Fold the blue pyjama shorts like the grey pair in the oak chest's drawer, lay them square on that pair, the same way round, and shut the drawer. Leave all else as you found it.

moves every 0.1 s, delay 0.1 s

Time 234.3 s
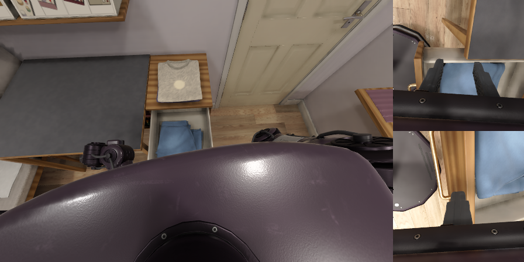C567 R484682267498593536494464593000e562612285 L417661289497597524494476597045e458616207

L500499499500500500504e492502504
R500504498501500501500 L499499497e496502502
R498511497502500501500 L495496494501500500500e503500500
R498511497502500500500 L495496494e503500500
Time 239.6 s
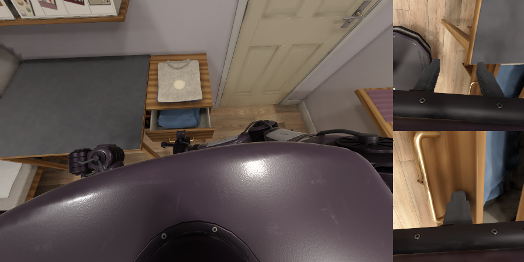C567 R478694329496575566495434575000e558609291 L412658284498597526493474596055e458616208

R499499517503500500500
R499499517
R498499517502500500500
R498499516503500500500
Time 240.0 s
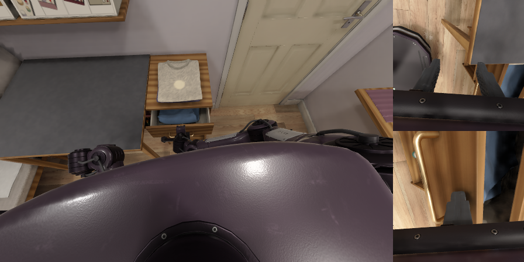C567 R478694336497573568495432573000e556609292 L412658284498597526493474596055e458616208

R498499515503499501500
R499499515502499501500
R499499515502500500500
R499499515502500500500
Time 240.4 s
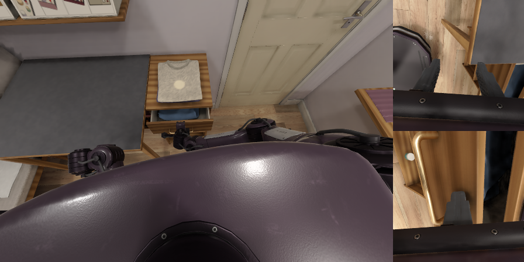C567 R477694343496571570495430571000e554608293 L412658284498597526493474596055e458616208

R499499514502500500500
R499499513502500500500
R499499513502500500500
R499499512502499501500
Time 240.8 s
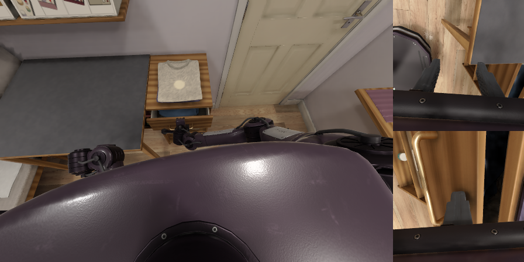C567 R477694349496570572495428569000e552608293 L412658284498597526493474596055e458616208

R499499512502499501500
R499499511502500500500
R499499511502500500500
R499499509
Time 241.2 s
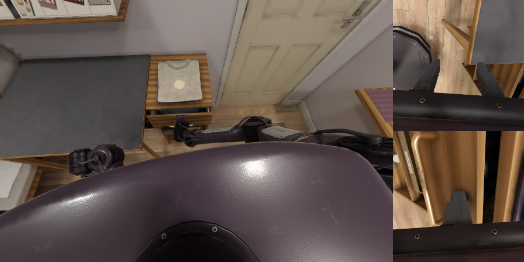C567 R476694354496568573495426568000e551607294 L412658284498597526493474596055e458616208

R499499505501500500500
R500499501
hold
hold
R501499501
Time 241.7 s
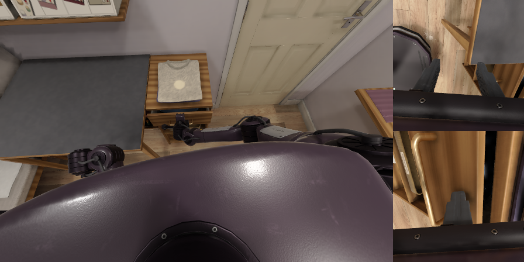C567 R476694356496567574495426567000e550607294 L412658284499597526493474596055e458616207

R501500503
R500500505
R500500506
R500500506
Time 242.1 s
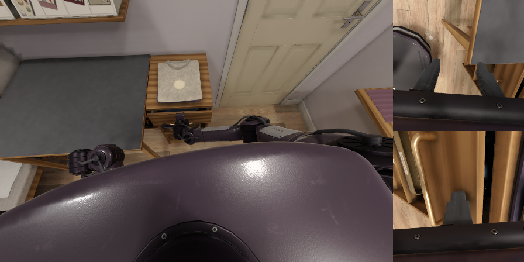C567 R476694358496567574495426567000e549607294 L412658284499597526493474596055e458616208

R500499506
R500499505
R500499505
R500499505
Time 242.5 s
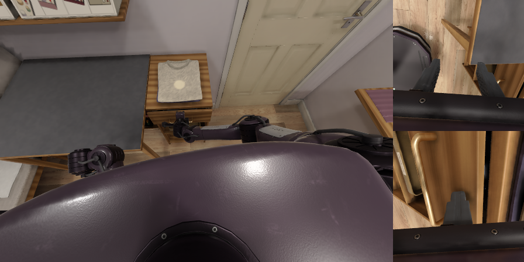C567 R476694360496567574495426567000e548607294 L412658284499597526493474596055e458616207

R500499506
R500499506
R500499505
R500499505
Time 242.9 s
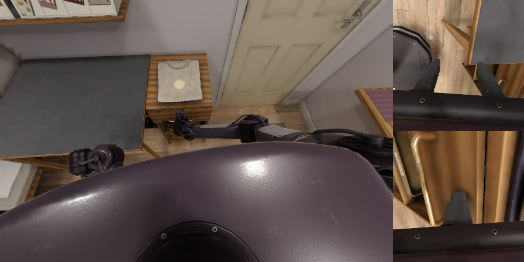C567 R476694362496567574495426567000e547607294 L412658284499597526493474596055e458616207

R500499505
R500499505
R500499505
R500499505
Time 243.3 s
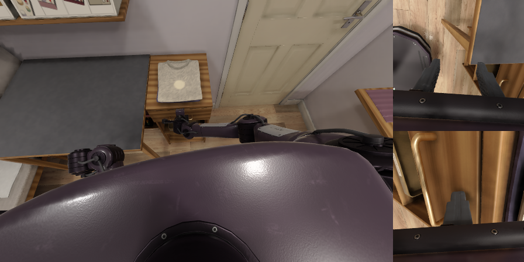C567 R476694365496567574495426567000e546606295 L412658284499597526493474596055e458616207

R500499505
R500499507
R500499509
R501500500
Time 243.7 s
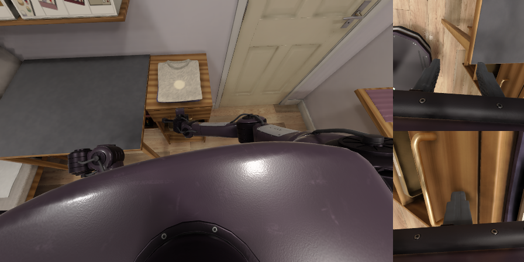C567 R475694366496568573495426568000e545606296 L411658285498597526493474596055e458616209

hold
hold
hold
hold
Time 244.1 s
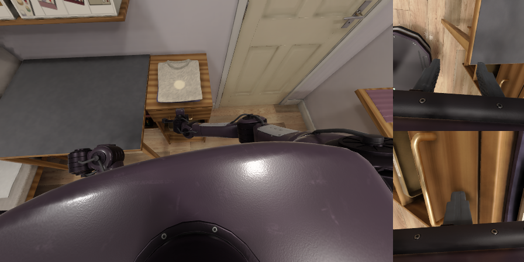C567 R476694365496567574495426567000e546606295 L412658284499597526493474596055e458616208

hold
R500497493 L501500499500500500505
R500495485 L501500499500500500510
R501495479499500500500 L501499499
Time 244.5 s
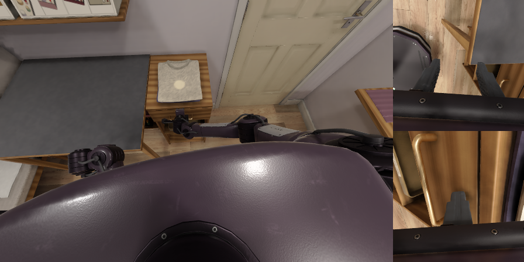C567 R475693362496567574495426567000e548607294 L412658284499597526493474596055e459616207

R503493478498500500500 L500499499500500500515
R503491478 L500499499
R505491479498500500517 L501499499500500500505
R508489479497500500500
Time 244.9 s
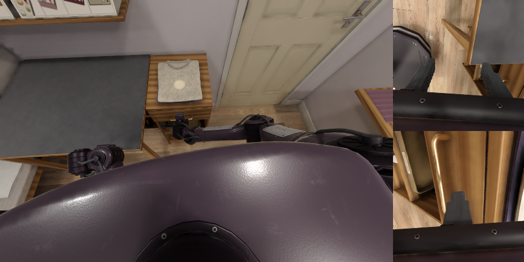C567 R477690353496569572495428569000e554607294 L412658284499597526493474596075e457616207

R510487479495500500538 L501500499500500500505
R511486479494500500500
R511484479493500500540 L501499499500500500505
R512483479493500499536
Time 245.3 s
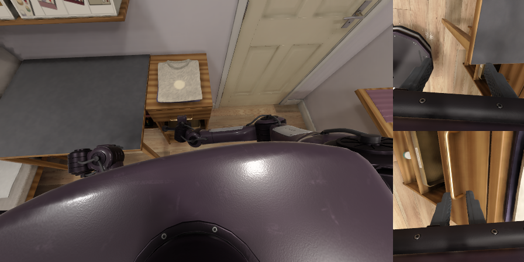C567 R481683343495576565495435575036e565607293 L412658284499597525493475596085e457616207

R512484479493500499534 L500500499501500501505
R513485478492500499500
R513485479492500499517 L501499500500500500505
R513485480492500500500
